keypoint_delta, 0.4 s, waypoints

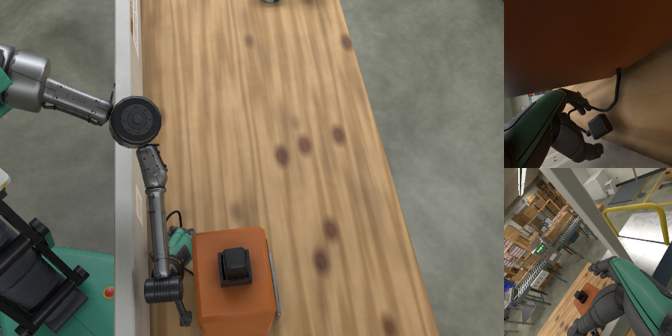R -320 539 113, 62 33 71, 66 27 -71, 96, tips 15 -12 123, 21 106 124, 4 106 125, -13 107 122, -28 104 102. L -173 1127 404, -56 69 46, -74 -17 -65, 60, tips 15 -10 125, 23 -84 125, 7 -84 125, -10 -40 66, -22 -39 60. Camera 1175, 2 88 48, 100 -3 0

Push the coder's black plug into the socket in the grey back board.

R500500500 L500511500497501498504502503t500501500i500499500m500500500r500500500l500500500
